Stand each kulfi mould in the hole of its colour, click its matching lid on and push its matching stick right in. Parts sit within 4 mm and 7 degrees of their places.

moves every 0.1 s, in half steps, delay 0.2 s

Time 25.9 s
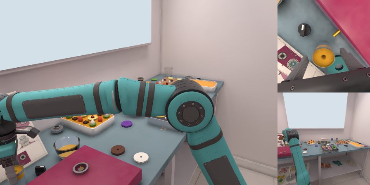C520 R393617381500600500546500411083

R503498500500500500460
R502496499500500500460
R502496499500500500460
R502496499501500502460
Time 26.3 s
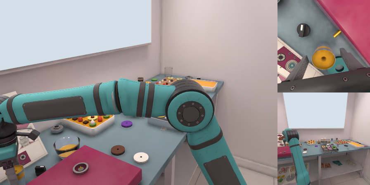C520 R394618381500600500546500411066

R504496499501500502490
R503496500500500500490
R503496500500500500490
hold
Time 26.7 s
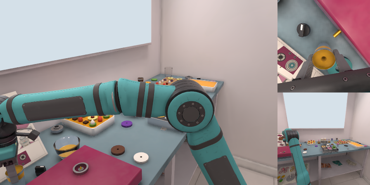C520 R394618380500600501546500411050

hold
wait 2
R503484500
R504468499
R510438497
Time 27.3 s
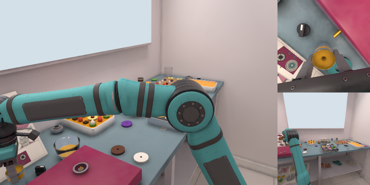C520 R393618381500600500546500411050

R521412495
R543392488
R567388480
R593396474
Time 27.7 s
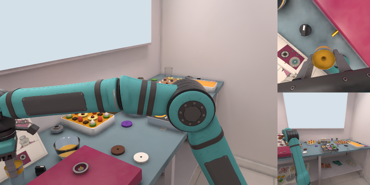C520 R395608380500600500546500411050

R607410470
R612426470
R607438470
R585452474
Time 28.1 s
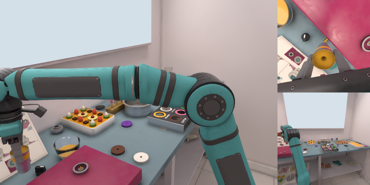C520 R411591375500600501546501411050

R561466482
hold
R518490497
hold
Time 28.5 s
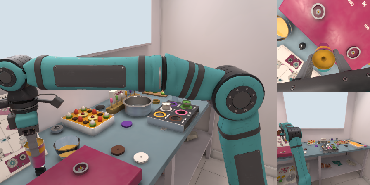C520 R422586372500600501546501411050

hold
hold
hold
B500498500
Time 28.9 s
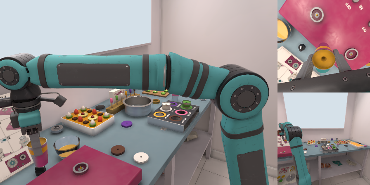C520 R423585371500600500546500411050

B502494500
B504487500
B507479500
B509472500
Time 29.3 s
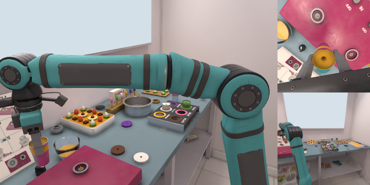C520 R424585374500600501546500411050

B511466500
B513460500
B515454500
B516449500
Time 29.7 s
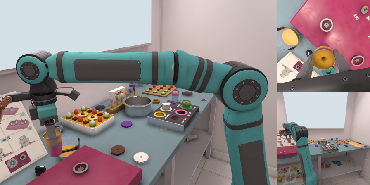C520 R432585387500600501546500411050

B518444500
B519440499
B520437499
B521434500
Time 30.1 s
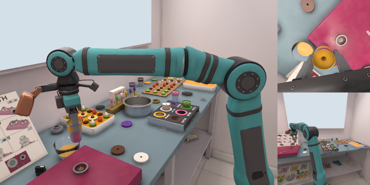C520 R445585412500600500546500411050

B522432500
B522431500
B522430500
B522430500
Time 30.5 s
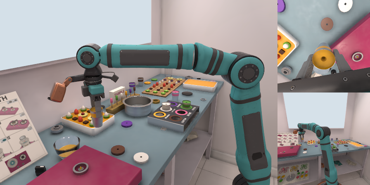C520 R459585435500600500546500411050

B522431499
B522433499
R502496499 B521436500
B519439500
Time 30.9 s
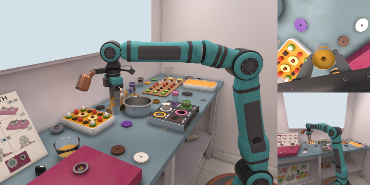C520 R476585466500600500546500411050

B518443500
B517447500
B516452500
B514457500
